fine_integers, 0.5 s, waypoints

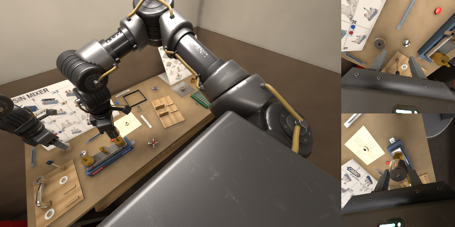R 460 -9 196, 5 13 -99, -96 29 -1, 46. L 598 206 136, -1 0 -100, -93 -37 1, 61. Base. Camera 107 -47 637, 47 -40 -79, -65 -76 0
45954,-905,19586,-18072,24279,1114,4641,59848,20600,13590,25981,-17533,-62,6095,0,0,0

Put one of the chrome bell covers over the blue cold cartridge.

45706,-483,18175,-18231,24175,1271,3660,65754,24131,8262,28932,-12314,72,6095,-2,0,1
